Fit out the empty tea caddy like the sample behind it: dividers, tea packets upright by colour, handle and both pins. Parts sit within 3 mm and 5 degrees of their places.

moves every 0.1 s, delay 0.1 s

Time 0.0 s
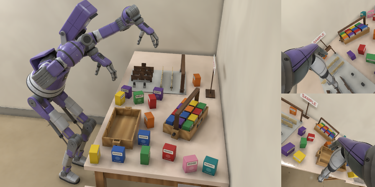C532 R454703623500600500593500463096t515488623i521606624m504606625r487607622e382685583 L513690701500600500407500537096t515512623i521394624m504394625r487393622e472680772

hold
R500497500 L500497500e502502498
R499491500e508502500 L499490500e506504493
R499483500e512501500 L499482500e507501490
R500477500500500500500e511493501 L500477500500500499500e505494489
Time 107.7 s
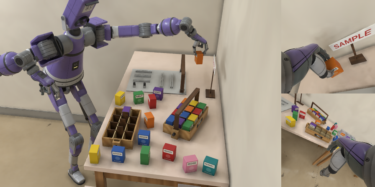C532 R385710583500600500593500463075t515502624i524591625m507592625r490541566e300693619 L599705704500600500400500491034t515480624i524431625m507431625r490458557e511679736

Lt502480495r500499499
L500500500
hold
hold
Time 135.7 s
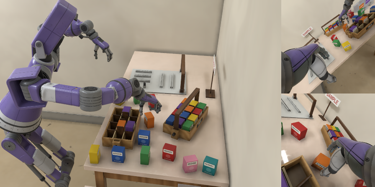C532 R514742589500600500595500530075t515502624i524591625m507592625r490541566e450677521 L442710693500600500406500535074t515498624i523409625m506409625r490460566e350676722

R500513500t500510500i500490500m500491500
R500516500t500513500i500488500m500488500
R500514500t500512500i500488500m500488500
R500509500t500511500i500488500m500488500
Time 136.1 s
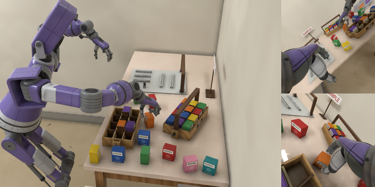C532 R515748590500600500595500530051t515514624i524579625m506580626r490541566e450680521 L442710693500600500406500535074t515498624i523409625m506409625r490460566e350676722

R500505500t500510500i500489500m500488500
Rt500508500i500495500m500494500
Rt500498500i500499500m500499500
Rt501506499i500497499m500497498r500500499
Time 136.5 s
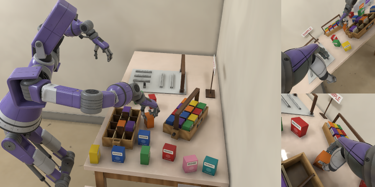C532 R515749590500600500595500530037t515520625i524572626m507572626r490541566e450681521 L442710693500600500406500535074t515498624i523409625m506409625r490460566e350676722

Rt501513497i499492498m499493497r500500497
Rt502520495i499491498m499491497
Rr500500497
R500497500t501519495i499489498m500490497r500500497
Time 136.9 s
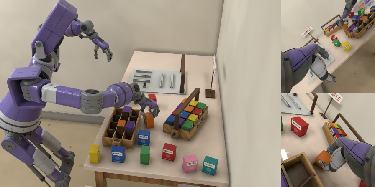C532 R515749590500600500595500530035t515521624i524571625m506571625r490541563e450681521 L442710693500600500406500535074t515498624i523409625m506409625r490460566e350676722

R498484499499503500500e499487499
R496469495499506499500t501518496r500500497e497480495
R490460486500509500500t501519496r500501497e491476485 L500499500
R483459476500511500500e486477477
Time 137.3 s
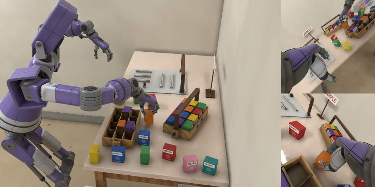C532 R513740588501600500597499525034t515521624i524570625m506571625r490541560e449676520 L442710693500600500406500535074t515498624i523409625m506409625r490460566e350676722

R477464468500511500500e481479471
R473471463500511501500r500501498
R470478459500512501500
R469483457500512500500 L500500500
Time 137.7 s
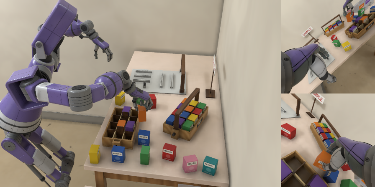C532 R503726574501600500600499508034t515521624i524570625m506570625r490542557e441668508 L442710693500600500406500535074t515498624i523409625m506409625r490460566e350676722

R468489456499512501500
R469496457499511501500e468500469
R475507465500510501500e474503477
R483517475500508501500
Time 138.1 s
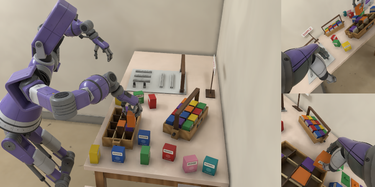C532 R490722555501600500600499491034t515521624i524570625m506570625r490542556e428667493 L442710693500600500406500535074t515498624i523409625m506409625r490460566e350676722

R490524486499505501500
R497524495499503500500
R499517499
R500506500
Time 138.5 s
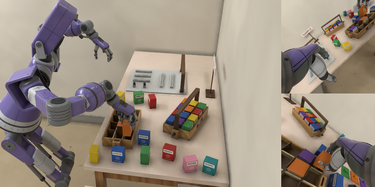C532 R486732550501600499599499484034t515521624i524570625m506570625r490542556e424671489 L442710693500600500406500535074t515498624i523409625m506409625r490460566e350676722

hold
hold
R501501500500500501500
R501503500501501501500
R500504500
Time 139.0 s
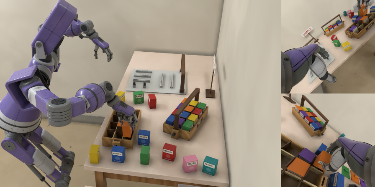C532 R487732550500600500599500484034t515521624i524570625m506570625r490542556e424672489 L442710693500600500406500535074t515498624i523409625m506409625r490460566e350676722

R500504499501501500500
R500504499
R500505500
R500506500
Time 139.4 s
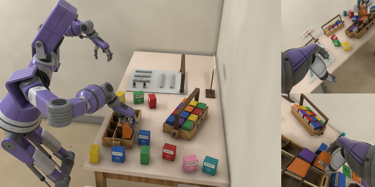C532 R487734550500600501598500482034t515521624i524570625m506570625r490542556e424673489 L442710693500600500406500535074t515498624i523409625m506409625r490460566e350676722

R500506500t503520496m500491498r500501499
R500505500
R500505500
R500506500
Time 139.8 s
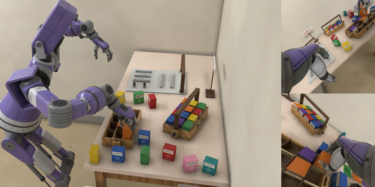C532 R487736550500600501598500482034t515521624i524570625m507570625r490543556e425673489 L442710693500600500406500535074t515498624i523409625m506409625r490460566e350676722

R500506500
R500506500
R500505500
R500505500
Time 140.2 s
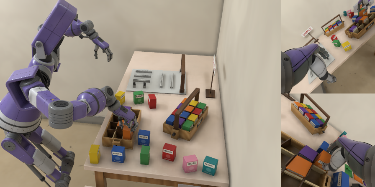C532 R487739550500600501598500482034t516521624i524570625m507570625r490543555e425675489 L442710693500600500406500535074t515498624i523409625m506409625r490460566e350676722

R500506500
R500506500
R500506500
R500505500
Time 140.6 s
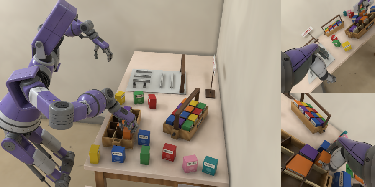C532 R487741550500600501598500482034t516521624i524570625m507570625r490543555e425676490 L442710693500600500406500535074t515498624i523409625m506409625r490460566e350676722

R500505500e501499501
R500506500t501520495e502499502
R500506500
R499506500
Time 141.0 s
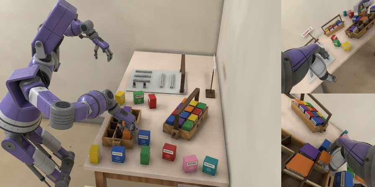C532 R487744550500600501598500482034t516521624i524570625m507570625r490543555e426676490 L442710693500600500406500535074t515498624i523409625m506409625r490460566e350676722

R500504500
R500505500
R500506500
R500505500
